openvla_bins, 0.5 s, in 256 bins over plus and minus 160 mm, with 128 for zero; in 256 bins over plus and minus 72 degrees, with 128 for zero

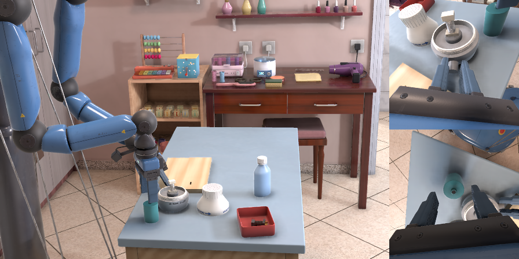R -135 191 1722, 4 94 33, -36 -30 88, 64. L -98 194 1879, 48 69 -53, -87 47 -17, 23. Base. Camera 830, -4 -94 -33

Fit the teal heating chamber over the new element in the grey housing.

129 146 134 128 128 128 173 128 128 128 128 128 128 63 128 128 128
